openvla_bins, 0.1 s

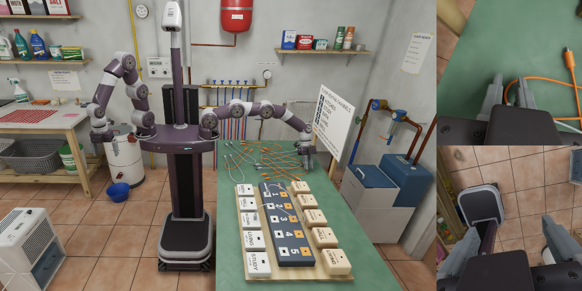R -564 38 1220, -1 88 48, -100 -2 0, 94. L 530 126 1423, 10 99 3, -97 11 -21, 22. Base. Camera 823, 1 -88 -48

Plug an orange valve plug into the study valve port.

128 128 128 128 128 128 255 129 130 129 128 128 128 59 128 128 128
